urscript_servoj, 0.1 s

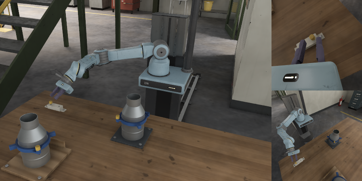R joints 67 97 98 78 59 -56 60, 734 -395 60, 80 -31 -50, -37 -93 -1, 30. Torso joints 507. Camera 1678 415 706, -83 -30 -46, -35 93 3
servoj([1.1633, 1.6906, 1.7130, 1.3608, 1.0219, -0.9703, 1.0471])
rq_move(150)
set_torso([0.507])

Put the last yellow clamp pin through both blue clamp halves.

servoj([1.1531, 1.6934, 1.7103, 1.3460, 1.0163, -0.9611, 1.0430])
